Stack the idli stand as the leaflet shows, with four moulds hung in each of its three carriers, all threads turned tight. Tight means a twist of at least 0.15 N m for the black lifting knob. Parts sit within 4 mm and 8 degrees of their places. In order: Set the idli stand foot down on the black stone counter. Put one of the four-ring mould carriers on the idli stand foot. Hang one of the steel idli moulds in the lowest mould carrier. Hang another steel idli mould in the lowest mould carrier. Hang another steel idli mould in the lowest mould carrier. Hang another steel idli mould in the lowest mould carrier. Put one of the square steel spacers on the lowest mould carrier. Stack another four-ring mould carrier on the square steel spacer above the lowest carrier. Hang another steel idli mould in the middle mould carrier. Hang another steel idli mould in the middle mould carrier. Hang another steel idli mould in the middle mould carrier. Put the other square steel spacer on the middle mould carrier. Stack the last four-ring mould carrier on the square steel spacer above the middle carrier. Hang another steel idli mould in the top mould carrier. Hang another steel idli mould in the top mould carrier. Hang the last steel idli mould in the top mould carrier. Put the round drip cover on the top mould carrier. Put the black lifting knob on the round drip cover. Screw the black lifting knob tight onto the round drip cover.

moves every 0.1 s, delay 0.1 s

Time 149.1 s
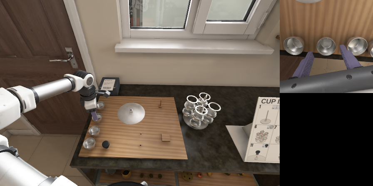C543 R442644359500600500528500404064e415556278 E485543

R500500501
R500501501
R500506500
R500511500
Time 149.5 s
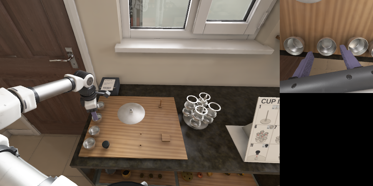C543 R442645360500600500528500404064e416556278 E485543

R500516500
R499518500
R499514500
R500508500499500500480
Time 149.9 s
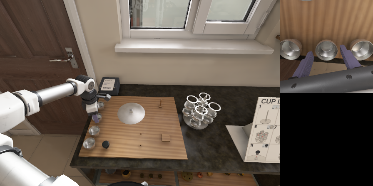C543 R442651360500600500528500404064e415559279 E485543

R500504500
hold
R500501500
hold
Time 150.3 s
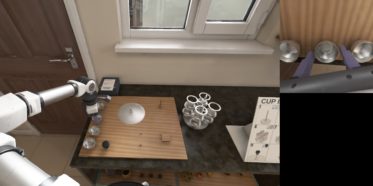C543 R442653360500600499528499404054e415560280 E485543

hold
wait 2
R501495500500500500490
R503489501
R513482501
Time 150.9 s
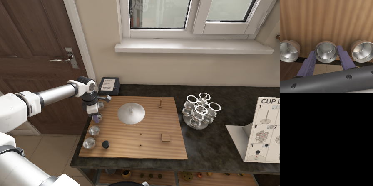C543 R442652360500600499528499404051e415560280 E485543

R525479502
R540480503
R550483504
R555485504
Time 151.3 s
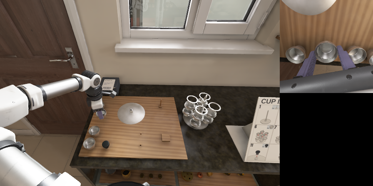C543 R451644360500600500528500404050e418555282 E485543

R555485505e512500522
R555485505e513503524
R555486505
R555485504
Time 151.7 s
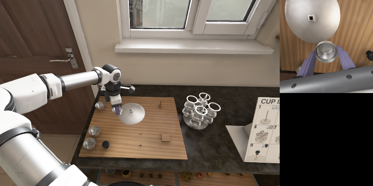C543 R473639362500600499528500404050e423554292 E485543

R555485504
R555484504501500500500e523501527
R555485505e523509528
R555485505e527506528
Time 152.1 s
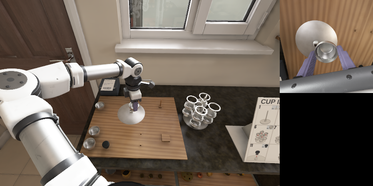C543 R496633364499600500528500404050e433552303 E485543

R555485505
R555485504500500499500
R555485504
R555485504
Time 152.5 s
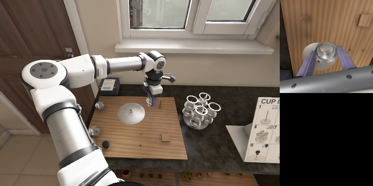C543 R518626366500600500528500404050e446553314 E485543

R555485504
R555484504
R555484505
R555485505
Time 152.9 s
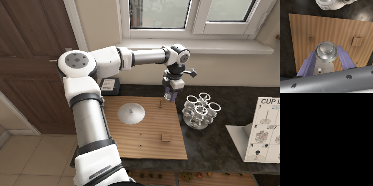C543 R541620367500600500528500404050e463551323 E485543

R554486504
R548491504
R540497503
R525505502
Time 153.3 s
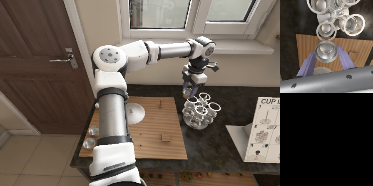C543 R562615369500600499528500404050e482551328 E485543

R511509501
R502508501
hold
hold
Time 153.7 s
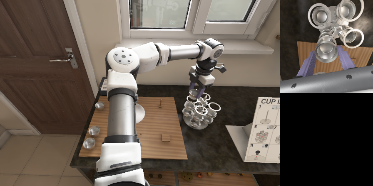C543 R569617369500600500528500404050e488553330 E485543

hold
R500502500
R500506499
R500512499
R500515499
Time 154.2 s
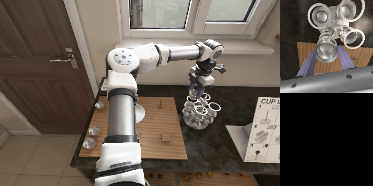C543 R569618369500600500528500404050e488553330 E485543

R500515499
R500512499
R500508500
R500504500500500500514
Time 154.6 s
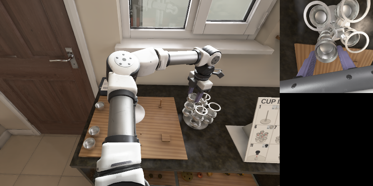C543 R569624369500600500528500404050e488556331 E485543

R500502500
R500502500
hold
hold
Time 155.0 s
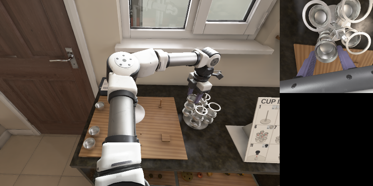C543 R569626369500600500528500404050e488557331 E485543

hold
hold
hold
hold
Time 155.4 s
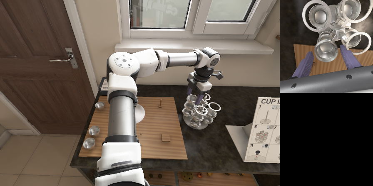C543 R569626369500600500528500404064e488557331 E485543

R500494500
R498489500
R490485497500499500500
R479487494500498500500
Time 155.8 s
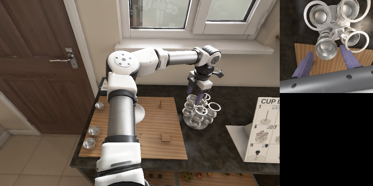C543 R568623369500600500528500404064e487556331 E485543

R465494492501498500500
R453503489500497500500
R446508487500497500500
R445509486500497500500
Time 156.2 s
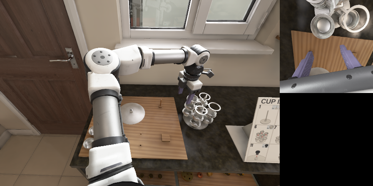C543 R553621365500600500532500405064e475552327 E485543

R445510486499497500500
R445510486499496500500
R445510487499496501500e451511476
R445509486500497501500e453514474
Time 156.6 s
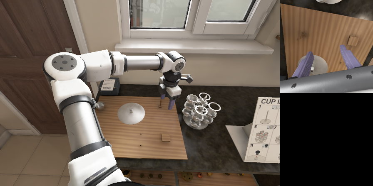C543 R530625360500600501536500407064e454551319 E485543

R445510487499497500500
R444510487499497500500
R445509486499496500500
R445509486500497501500
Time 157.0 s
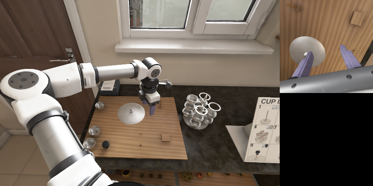C543 R508629354501600500540500408064e435555307 E485543

R445509486500497501500
R445510486500497501500
R445510486500496500500
R445509487500496500500
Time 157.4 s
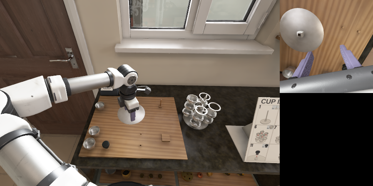C543 R486633348500600501544501410064e422556290 E485543

R445509487499497500500
R445509486499497500500
R445509486500497501500
R446510486500496501500
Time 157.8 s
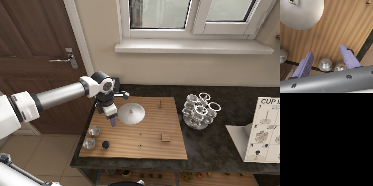C543 R463636343501600500549500413064e413558273 E485543

R451512488
R459515490500497500500
R475516494
R489514497
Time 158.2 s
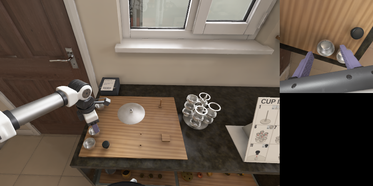C543 R445642339500600501552500415064e409561259 E485543

R497509500
hold
hold
hold
R500505500
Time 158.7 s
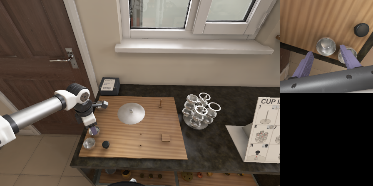C543 R443645338500600501552500415064e408563258 E485543

R500510500
R500515500
R500517500
R500513500
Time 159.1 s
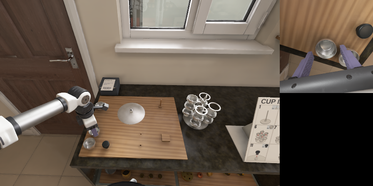C543 R443649338500600501553500415064e408565259 E485543

R500507500499500500480
R500503501
R501502500
hold
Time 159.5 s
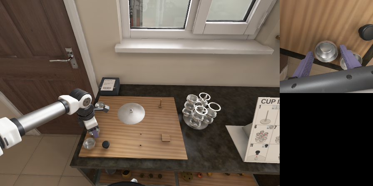C543 R443652339500600500553500415059e408567260 E485543

R500501500
hold
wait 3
R500495500
R503488500
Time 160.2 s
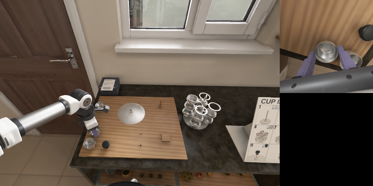C543 R443652339500600500553500415053e408567260 E485543

R515482500500501500500
R530479500500502500500
R544481501500502500500
R553484501500502500500
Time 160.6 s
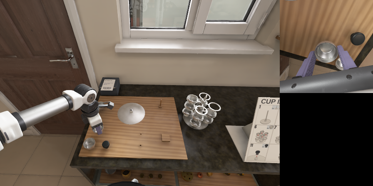C543 R451645338500600500551500414053e409563262 E485543

R558486501500503500500
R558486501500503500500
R558486501500503499500
R558486501500503499500
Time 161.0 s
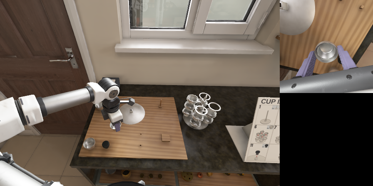C543 R474639339499600500548500412053e413559274 E485543

R558486501500503500500
R558486502500503500500
R558486502e526498541
R558486501500502499500e530497540
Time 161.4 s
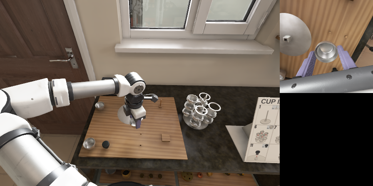C543 R498633339499600500544500410053e422555290 E485543

R558486501500503499500
R558485501500503500500
R558485501500503500500
R557486501501503499500
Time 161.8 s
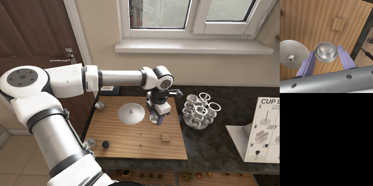C543 R521628340499600500541500409053e436553307 E485543

R558486501501503499500
R558486501500503499500
R558485501500503500500
R557486501500503500500
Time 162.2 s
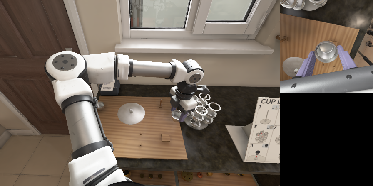C543 R545622340500600500537500407053e455551319 E485543

R558486501500503500500
R557486502500503499500
R555486505
R552488510501502499500
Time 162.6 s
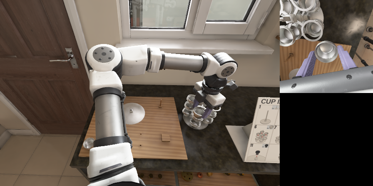C543 R568616340500600499533500406053e477549327 E485543

R548490518501503500500
R542493526501503500500
R534499531500503499500
R525505531
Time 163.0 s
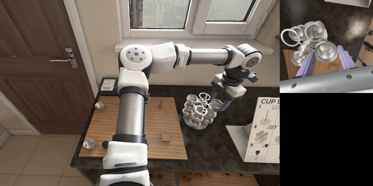C543 R587613348499600500530500405053e497551329 E485543

R515511522501501500500
R506513511501501500500
R501509504
hold
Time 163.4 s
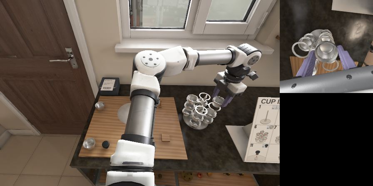C543 R593617356500600500528500404053e507555330 E485543

hold
hold
R500503501
R499507501
R499512501
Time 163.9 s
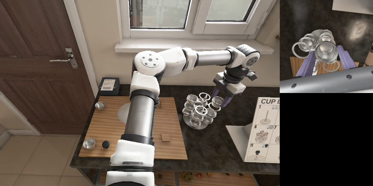C543 R593617356500600500528500404053e506556330 E485543

R500515501
R500516501
R500513500
R500508500
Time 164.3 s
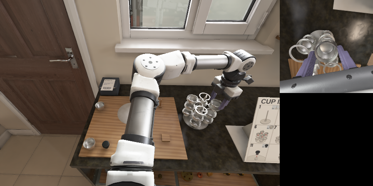C543 R593623356500600500528500404053e506558331 E485543

R500504500500500500511
R500503500
hold
R500501500
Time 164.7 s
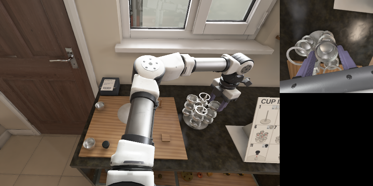C543 R593626356500600500528500404053e506560331 E485543

hold
hold
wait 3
R500494500
R499488500
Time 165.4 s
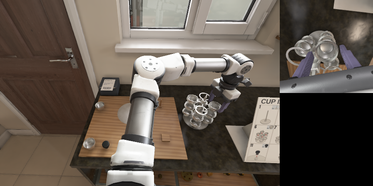C543 R593626356500600500528500404064e506560331 E485543

R495480502
R489478505
R480481510
R471489514
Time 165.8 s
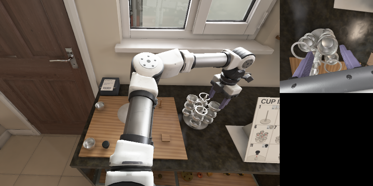C543 R591619357500600500528500404064e504556331 E485543

R461498519
R454504522
R449508524
R448509524
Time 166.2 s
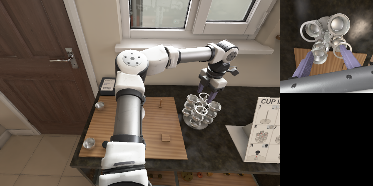C543 R576617365500600500528500404064e492555331 E485543

R448510525
R448510525
R448510525
R448509525
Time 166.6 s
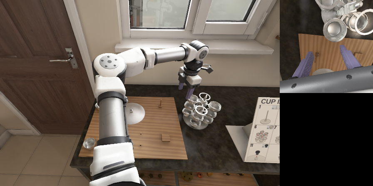C543 R555621375500600500528500404064e477557329 E485543

R448509524
R447509522
R447509518
R446509515
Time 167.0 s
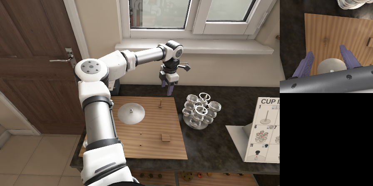C543 R534625384500600500528500404064e464560326 E485543

R446509510
R445510506
R444510501
R443510497
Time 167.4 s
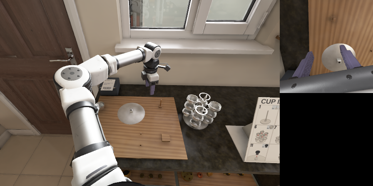C543 R512628389501600500528500404064e452562321 E485543

R443509495
R443509493
R443509493
R442509493
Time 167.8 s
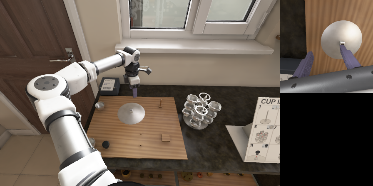C543 R488632387501600500528500404064e439564312 E485543

R443510493
R443510492
R443509493500500501500
R443509493
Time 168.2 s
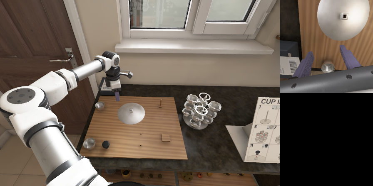C543 R465636384501600500528500404064e428566303 E485543

R449512494
R457516495
R473516497
R488514498
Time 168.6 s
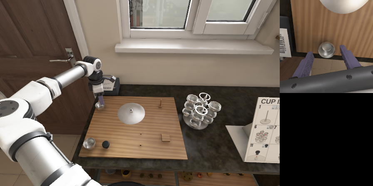C543 R444641382500600500528500404064e422569295 E485543

R497508499
R499504500
hold
hold
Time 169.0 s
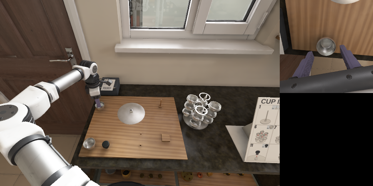C543 R441645382500600500528500404064e421571295 E485543

R501505500
R501510500
R500516500
R499518500
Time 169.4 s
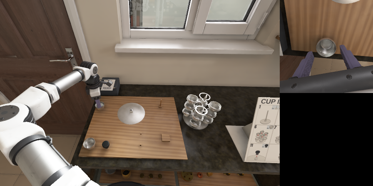C543 R441647382500600500528500404064e421572295 E485543

R500514500
R500508500500500500480
R500503500
R500502500
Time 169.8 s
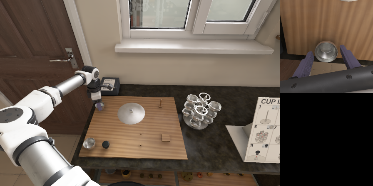C543 R441652382500600500528500404064e421575295 E485543

hold
hold
hold
hold
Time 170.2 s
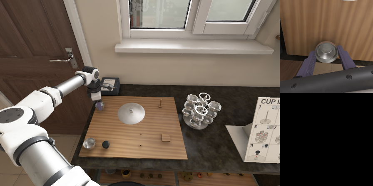C543 R441653382500600500528500404052e421575295 E485543

hold
R501494500500500500490
R504488499
R515481497
R529479494
R544480491
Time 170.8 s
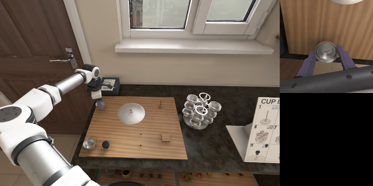C543 R443649381500600500528500404051e421573295 E485543

R553483488
R557485487
R557485487
R557486487
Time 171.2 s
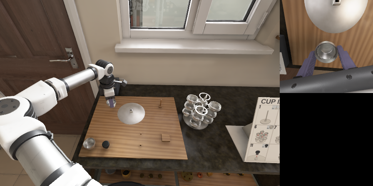C543 R463641377500600500528501404051e423567297 E485543

R557486487
R557485487
R557485488
R558485487
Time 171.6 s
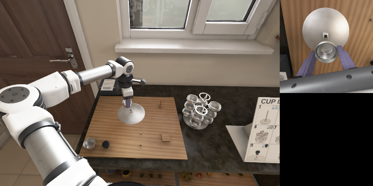C543 R486635371500600500528500404051e429562303 E485543

R558485487
R557485487
R557485487
R557485488
